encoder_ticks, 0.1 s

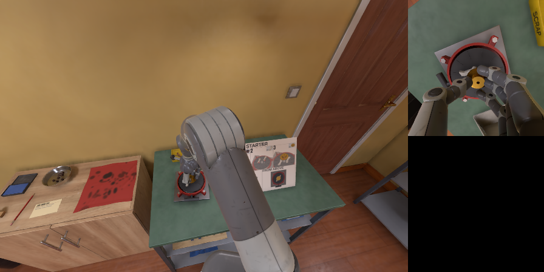R joints -45 38 -13 102 0 48 24, 514 314 93, 0 0 -100, 98 -20 0, 22, tips 0 -19 174, 30 11 175, 0 26 179, -30 12 175. Torso joints 795. Base. Camera 23 168 851, 74 11 -66, 14 -99 0
1540,2482,1901,3211,2049,2589,2322,22,0,-19,174,30,11,175,0,26,179,-30,12,175,795,0,0,2048

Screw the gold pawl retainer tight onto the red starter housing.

1480,2500,1822,3200,2121,2611,2578,8,0,-7,170,30,10,176,0,11,174,-30,11,175,795,0,0,2048
